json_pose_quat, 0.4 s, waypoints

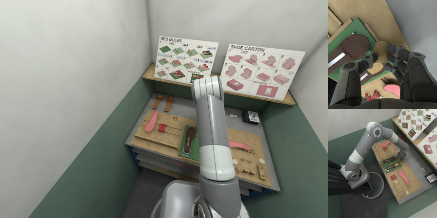R 658 -46 878, 0 0 -100, 69 -72 0, 25, tips 0 -25 175, 30 20 177, 0 24 178, -30 20 177. Base. Camera 19 169 1710, 67 10 -73, 15 -99 0
{"arm": {"position": [0.658, -0.046, 0.878], "rotation": [0.000, 0.929, 0.371, 0.001], "gripper": 0.025, "thumb": [0.000, -0.025, 0.175], "index": [0.030, 0.020, 0.177], "middle": [0.000, 0.024, 0.178], "ring": [-0.030, 0.020, 0.177]}, "base": [0.000, 0.000, 0.000]}

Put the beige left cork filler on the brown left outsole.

{"arm": {"position": [0.619, -0.003, 0.884], "rotation": [0.005, 0.993, 0.114, 0.002], "gripper": 0.010, "thumb": [0.000, -0.021, 0.174], "index": [0.030, 0.019, 0.177], "middle": [0.000, 0.020, 0.177]}}
